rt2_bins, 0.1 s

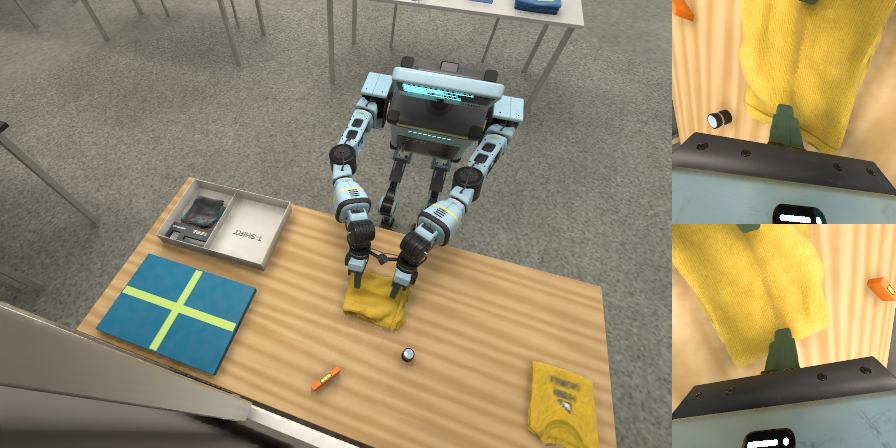R 783 -110 58, 48 11 -87, 88 -1 48, 0. L 780 15 56, 46 -11 -88, -88 2 -47, 0. Base. Camera 1222 -23 1136, -51 -18 -84, -31 95 -2

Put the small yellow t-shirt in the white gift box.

0 128 128 128 128 128 128 255 128 128 128 128 128 128 255 128 128 128
